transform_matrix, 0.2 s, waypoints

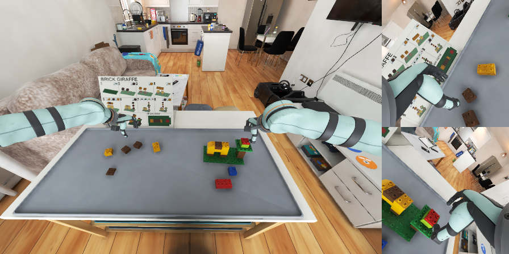R 559 -243 159, 0 0 -100, 99 -10 0, 37, tips 15 6 95, 13 74 96, 5 37 63. L 623 282 124, 0 0 -100, -93 37 0, 55, tips 12 -5 104, 18 -73 106, 3 -74 105. Base. Head 0 31. Camera 189 0 553, 73 0 -68, 0 -100 0
right matrix: 0.100 0.995 0.004 0.559 0.995 -0.100 0.001 -0.243 0.001 0.004 -1.000 0.159; gripper: 0.037; thumb: 0.015 0.006 0.095; index: 0.013 0.074 0.096; middle: 0.005 0.037 0.063
left matrix: -0.366 -0.931 0.001 0.623 -0.931 0.366 -0.001 0.282 0.000 -0.002 -1.000 0.124; gripper: 0.055; thumb: 0.012 -0.005 0.104; index: 0.018 -0.073 0.106; middle: 0.003 -0.074 0.105
base: 0.000 0.000 0.000
head: -0.002 0.549

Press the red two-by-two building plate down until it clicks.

right matrix: 0.100 0.995 0.004 0.559 0.995 -0.100 0.001 -0.243 0.001 0.003 -1.000 0.159; gripper: 0.028; thumb: 0.051 0.085 0.063; index: 0.022 0.116 0.085; middle: 0.004 0.128 0.086
left matrix: -0.357 -0.934 0.002 0.622 -0.934 0.357 0.000 0.282 -0.001 -0.002 -1.000 0.124; thumb: 0.012 -0.006 0.104; index: 0.017 -0.073 0.105
base: 0.000 0.000 0.001
